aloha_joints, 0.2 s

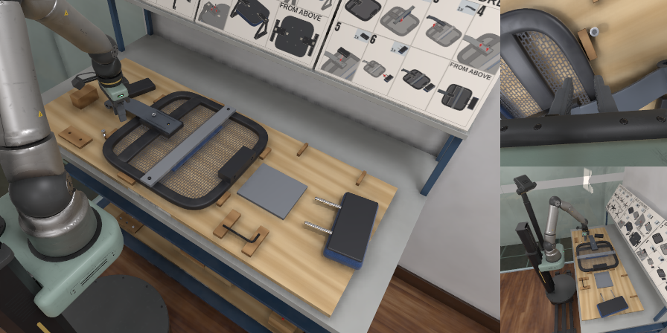R joints -49 21 -24 123 14 38 35, 402 193 838, 0 0 -100, 34 94 0, 28. Torso joints 431. Base. Camera -154 -607 1628, 58 34 -74, 55 -83 5
[-0.860, 0.372, -0.423, 2.154, 0.238, 0.659, 0.619, 0.25, 0.431, 0.000, 0.000, 0.000]

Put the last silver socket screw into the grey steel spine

[-0.788, 0.349, -0.303, 2.172, 0.173, 0.644, 0.259, 0.25, 0.431, 0.000, 0.000, 0.000]
